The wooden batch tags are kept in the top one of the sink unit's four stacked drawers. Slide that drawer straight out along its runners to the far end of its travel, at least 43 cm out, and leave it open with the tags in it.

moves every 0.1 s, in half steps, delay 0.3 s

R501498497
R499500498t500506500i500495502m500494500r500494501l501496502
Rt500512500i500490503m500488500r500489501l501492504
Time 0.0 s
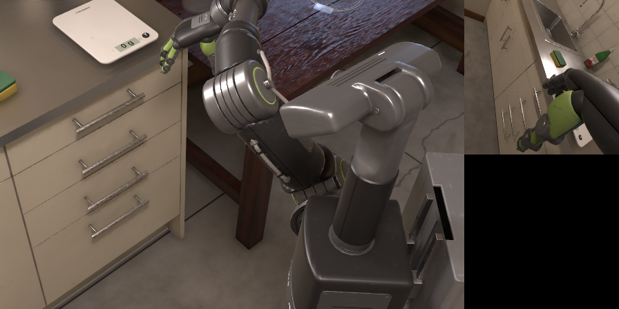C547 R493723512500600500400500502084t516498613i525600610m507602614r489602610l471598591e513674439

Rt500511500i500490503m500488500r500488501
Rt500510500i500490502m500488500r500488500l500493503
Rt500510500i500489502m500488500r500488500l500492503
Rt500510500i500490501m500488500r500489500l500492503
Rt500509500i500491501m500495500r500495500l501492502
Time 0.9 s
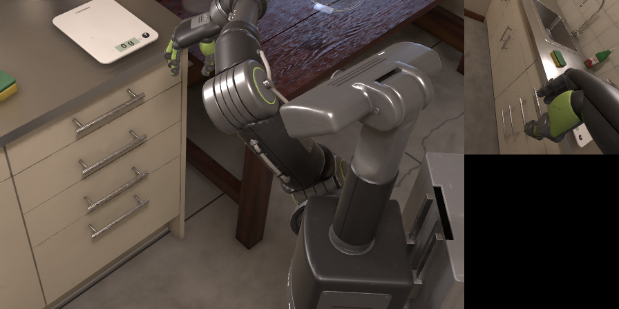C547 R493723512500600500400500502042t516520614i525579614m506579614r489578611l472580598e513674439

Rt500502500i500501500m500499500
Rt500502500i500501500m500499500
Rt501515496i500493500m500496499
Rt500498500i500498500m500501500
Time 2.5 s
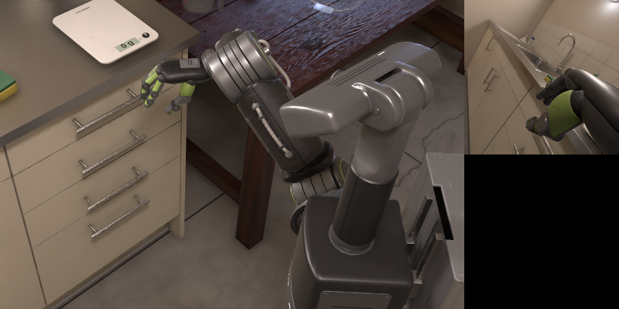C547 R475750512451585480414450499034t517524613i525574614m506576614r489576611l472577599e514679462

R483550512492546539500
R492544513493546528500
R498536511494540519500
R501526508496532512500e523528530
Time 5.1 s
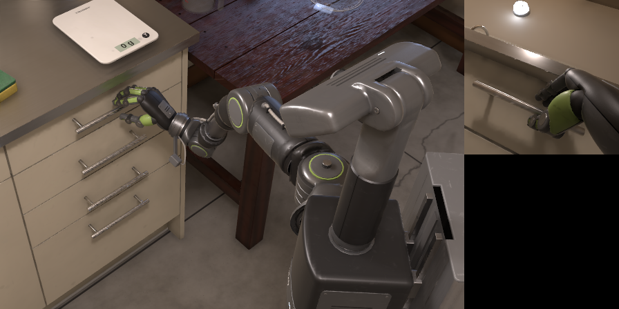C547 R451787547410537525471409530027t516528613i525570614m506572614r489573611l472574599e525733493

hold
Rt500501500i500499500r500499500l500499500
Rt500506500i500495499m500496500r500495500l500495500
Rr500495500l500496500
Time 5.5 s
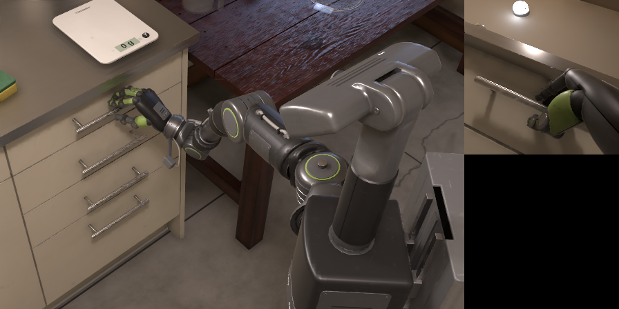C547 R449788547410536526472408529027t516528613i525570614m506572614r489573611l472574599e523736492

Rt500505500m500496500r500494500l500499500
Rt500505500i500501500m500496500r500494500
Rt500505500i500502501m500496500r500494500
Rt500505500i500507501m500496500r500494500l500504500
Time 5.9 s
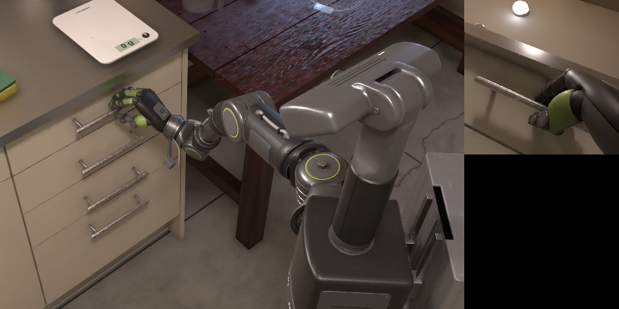C547 R449788547410536526472409529018t516533613i525566613m506569614r489568611l472570599e523736492

Rt500506500m500496500r500494500
Rt500506500m500496500r500494500
Rt500503500i500503500m500495500r500495500
Rt500500499m500495500
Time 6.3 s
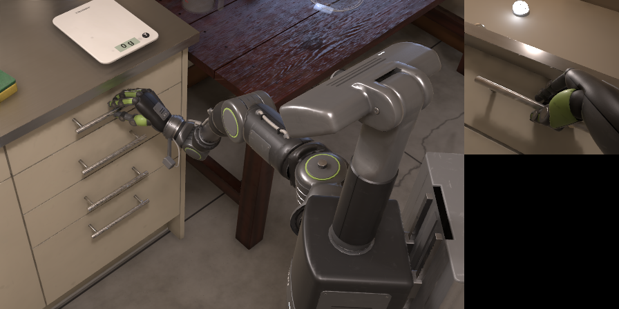C547 R449788547410536526472409529013t516538614i525570614m506564614r489561612l472573599e523736492

Ri500503500m500495500
Rt500501499i500504500r500500499
Rt503524492i499494500m500497498r500507499l500499500
Rt506539481i499484498m499493496l500498500
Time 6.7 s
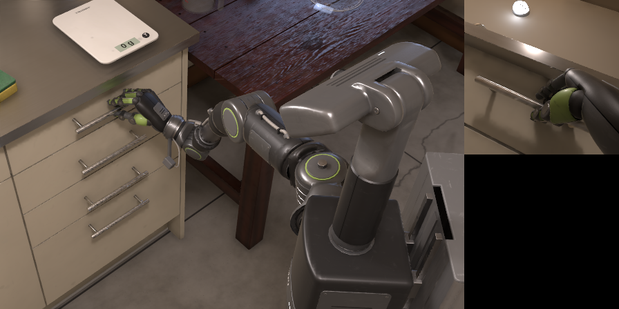C547 R449788547410536526472409529011t516539614i525574614m506558614r489556612l472574599e523736492

R501496497500500500500t509546471i499478496m499489494
R502488499t509540473i499484496m499487493r500499499l500501500
Rt510539473i499484496m499484492r500495499l500502500
Rr500496499
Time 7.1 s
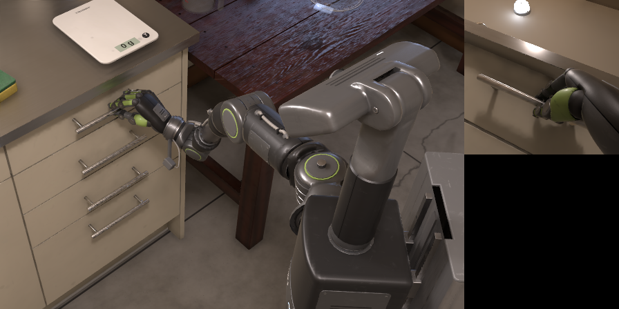C547 R449789547411537526471409530000t515547612i524567613m506558614r489562611l472573599e523736492

Rr500497499l500499500
Rt510540472l500498500
hold
Rt511540472l500501500
Re510498505
Re518500509
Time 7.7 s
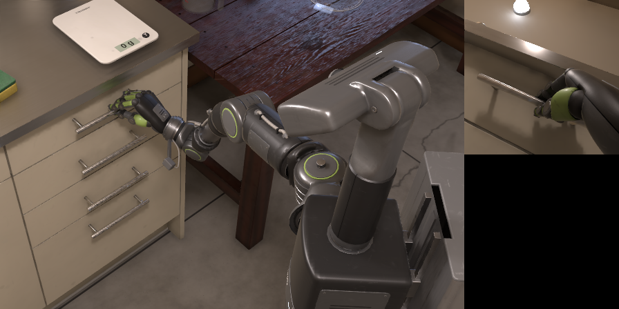C547 R449789547411537526471409530000t514547612i525566613m507557614r489558609l472572599e523736492

R505486496
R510486492l500498500
R517486483
R532486470
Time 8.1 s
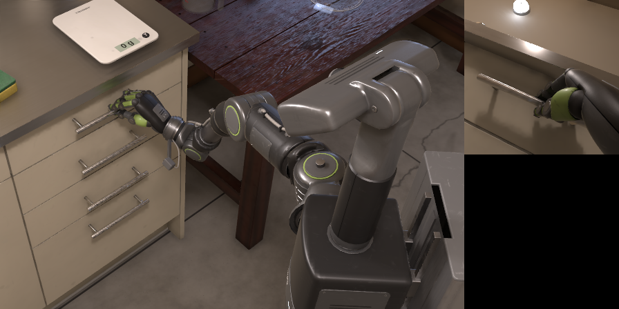C547 R449789547411536526472409530000t515547612i525566613m507557614r489557609l472574599e524736492

R547486454t511541472l500502500
R565486437500500500500t510542470m498487494e563458529
R569486431499500498500
R562486440l500498500
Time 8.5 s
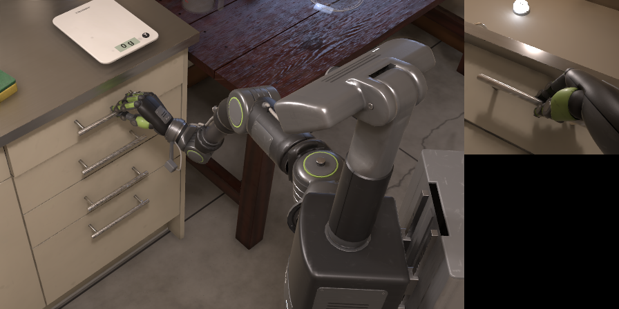C547 R450789546411537526472409530000t515547612i525566613m507557614r489558609l472572599e527733494

R552490448498498501500e612510516
R546490450498498501500e640534506
R557490440497498499500e645538492
R570488427499498498500l500502500e624524480
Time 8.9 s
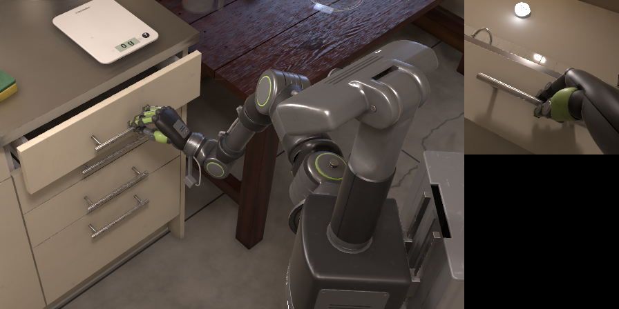C547 R463789533412539526470410531000t514546612i525566613m509558614r489557609l472572599e540727499

R581488417499496498500
R584488413499496498500
R583488416l501499500
R583488416
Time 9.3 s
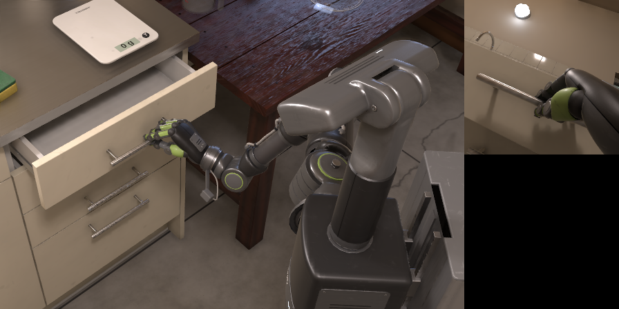C547 R474789521412541525469411534000t514547612i525566613m509558615r489558609l472573599e565733499

R583488416
R583488416
R584488413e543482477
R584488413
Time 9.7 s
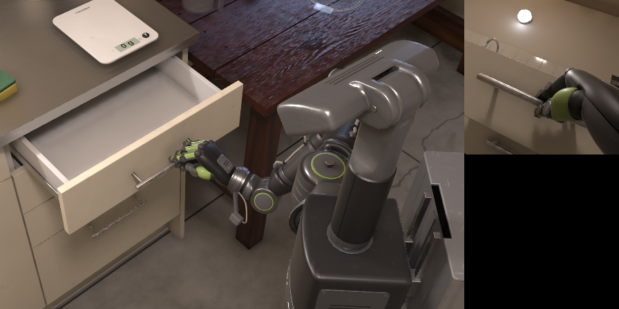C547 R489789505413542524467412534000t514547612i525566613m509558615r489558609l472573599e580731494

R584488413
R585488415
R583488416e528488482
R582488419e527494480
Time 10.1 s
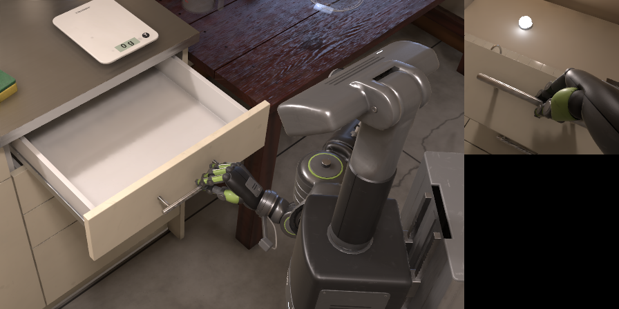C547 R505789489413542524467412534000t514546612i525566613m509558615r489557609l472573599e587728490

R572488428e526498478
R561488438
R549488451
R538488463
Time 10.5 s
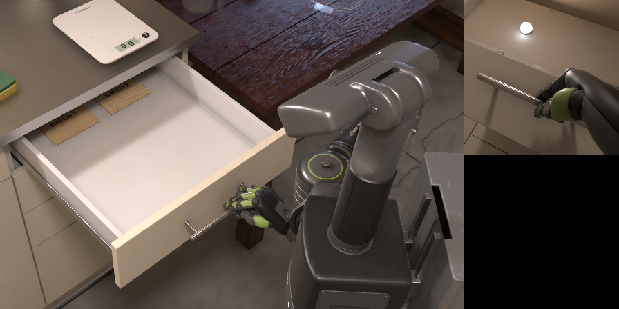C547 R520789473412542524467412534000t514546612i525566613m509558615r489557609l472573599e592728486

R524488477
R513488489500500500500
hold
R507488495
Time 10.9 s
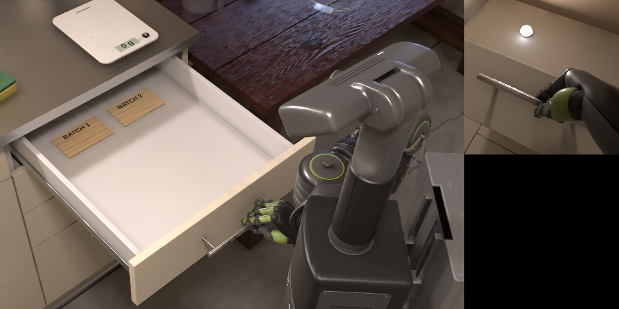C547 R527789465412542524467412534000t514546612i525566613m509558614r489557609l472573599e596729483

hold
R508488493
R513488489
R517488488
R516488486
R516488486
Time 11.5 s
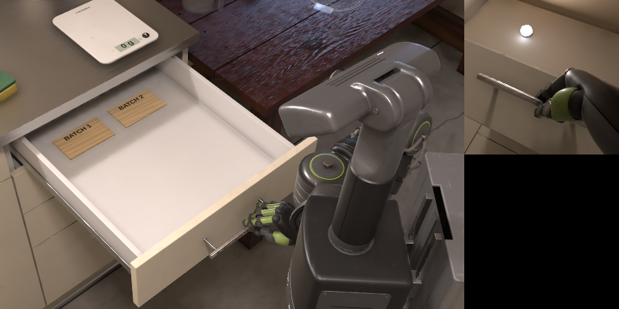C547 R528789464413542524467412534000t514546612i525566613m509558615r489557609l472573599e596729482

R516488486
R516488486
R516488486
R516488486
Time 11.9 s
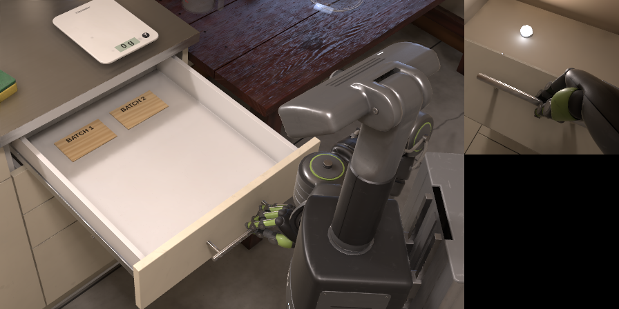C547 R529789463413542524467412534000t513546612i525566613m509558615r489557609l472573599e597730481

R516488486
R501498497500500500500
hold
hold
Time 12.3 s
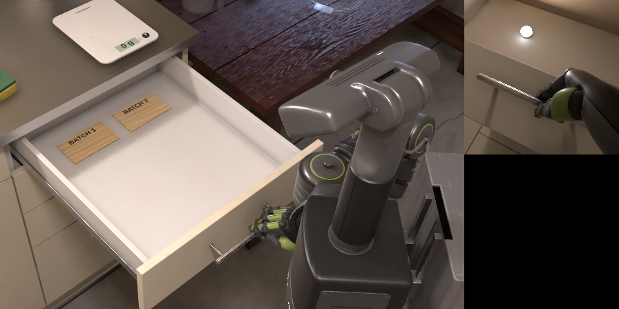C547 R531789461413542524467412534000t513547612i525566613m509558615r489557609l472573599e598730481

hold
hold
R503496497
Rt509534479i498487497m497488494l500499500
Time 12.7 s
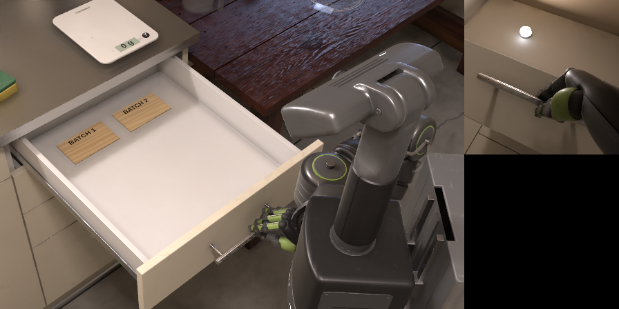C547 R531789461412541525468412535000t513547612i525566613m509558615r489558609l472573599e598731481

Rt503514494i499495499m499496498
R505494496t500499500i500501500m500501500r500501500l500501500
R511494494l500502500
R516494492t499499499i500502500m500501500r500502500l500503500
R530492488503500501500t500500499i500503500m500502499r500503500l500503500
R542486486t500495499i500506500m500504499r500506500l500505499
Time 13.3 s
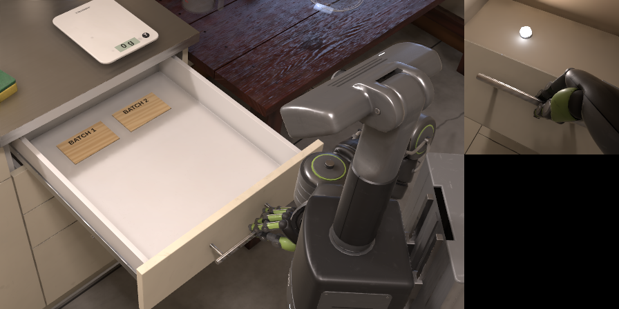C547 R531789461412541525468412534003t514544613i525567613m509560615r489558609l472573599e598730481

R556472485503498503500t502486500i500512500m500508497r500512501l500508498
R562456485506498504500t502481500i500515500m499511497r500515500l500509498
R550442491506500506500t502487501i500510500m498509499r500512500l500507498
R530432500506500506500i500503500m498503501r500504500l500503499e492446507
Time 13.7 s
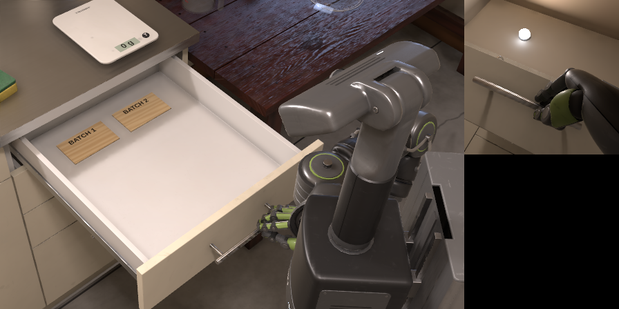C547 R537787460412540525469411533011t513541612i525569614m509568615r489568611l472577598e598729480

R516432503504500505500t501498501i500499500m498499501r500497500l500499500e486448509
R510438503504500505500i500498500l500499500e489448504
R505452502l499499500e496456495
R500468500l499499500e502466489
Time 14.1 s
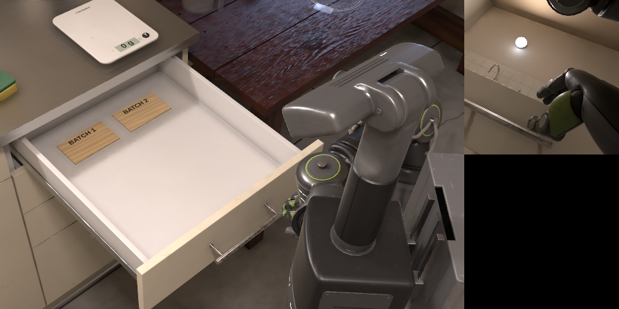C547 R546775460411536527472408529035t516526613i524577614m507576614r489578611l472583597e598720481

R499484498501500502500l499499500
Rl500499500
R497498499l500499500
hold
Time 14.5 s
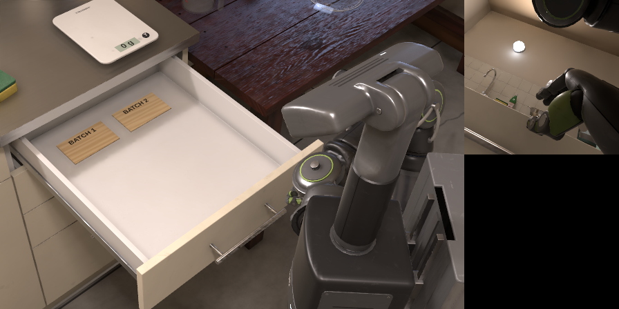C547 R548767460410534527473408528033t516525613i524574614m506575614r489575611l472578598e596711481

hold
hold
hold
hold
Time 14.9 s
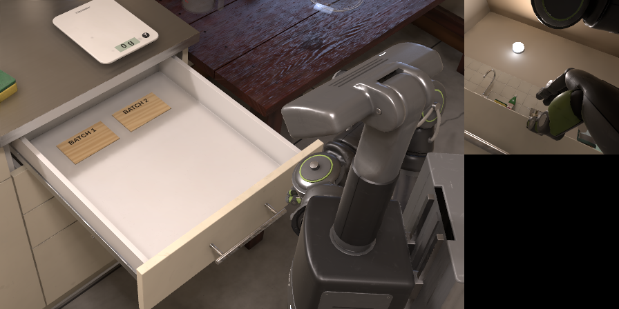C547 R547767461410533527474407527033t516525613i524574614m506575614r489575611l473573599e596710481

hold
hold
hold
hold
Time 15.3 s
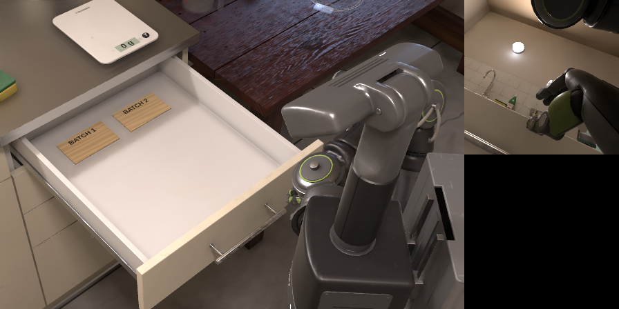C547 R547767460410533527474407527033t516525613i524574614m506575614r489575611l473573599e596710481

hold
hold
hold
hold
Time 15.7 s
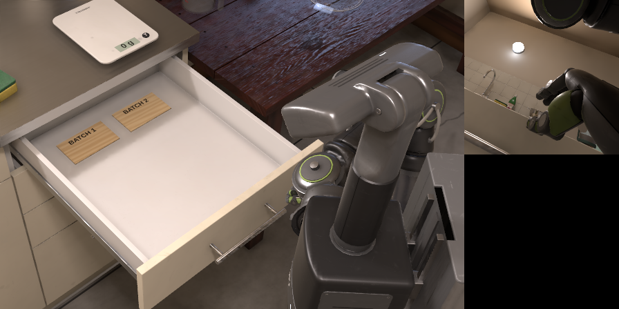C547 R547767460410533527474407527033t516525613i524574614m506575614r489575611l473573599e596710481

done
